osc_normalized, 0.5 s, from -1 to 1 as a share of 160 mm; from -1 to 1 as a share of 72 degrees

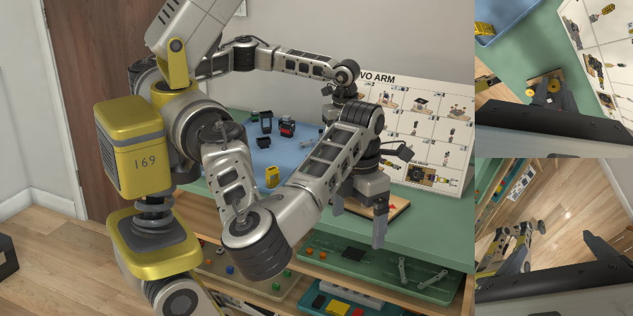R 220 -409 249, 0 0 -100, 0 -100 0, 110. L 524 60 129, 0 0 -100, 97 -23 0, 24. Base. Camera -348 -1146 876, 37 81 -46, 89 -44 -6

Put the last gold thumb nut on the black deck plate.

[0.000, 0.000, 0.000, 0.000, 0.000, 0.000, -1.00, 0.046, -0.167, -0.041, 0.001, 0.001, 0.106, 0.78, 0.000, 0.000, 0.000]
